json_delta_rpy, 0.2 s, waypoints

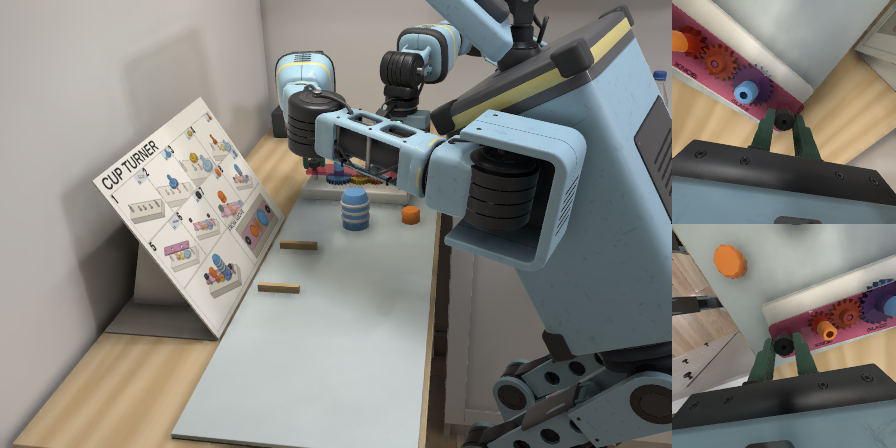R 399 -106 931, 0 1 -100, 98 20 0, 25. L 586 -46 931, 0 -1 -100, 73 69 0, 25. Base. Camera -179 1049 1452, 49 -75 -45, -85 -53 -5

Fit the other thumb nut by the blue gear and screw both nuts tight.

{"right": {"position": {"x": 0.0, "y": 0.0, "z": 0.3}, "rotation": {"roll": 0.0, "pitch": 0.0, "yaw": 0.1}, "grip": 0.37}, "left": {"position": {"x": -1.1, "y": 0.7, "z": 0.0}, "rotation": {"roll": 0.5, "pitch": 0.2, "yaw": 0.5}, "grip": 0.37}, "base": {"forward": 0.1, "left": -0.1, "turn_left": 0.0}}
